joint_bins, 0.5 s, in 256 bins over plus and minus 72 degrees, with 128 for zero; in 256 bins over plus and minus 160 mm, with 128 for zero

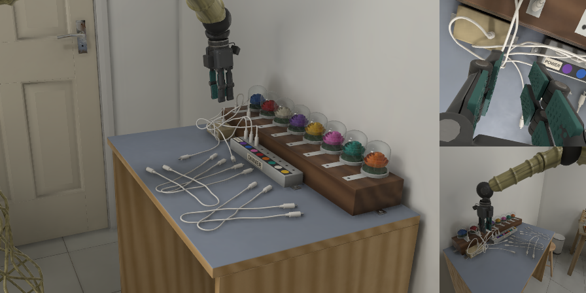R joints 108 3 53 76 -66 -59 48, 835 148 163, 9 2 -100, 26 -97 1, 34. Torso joints 713. Base. Camera 460 -1414 591, 22 91 -35, 97 -23 1

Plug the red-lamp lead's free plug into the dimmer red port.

125 127 131 130 138 113 116 254 129 128 128 128
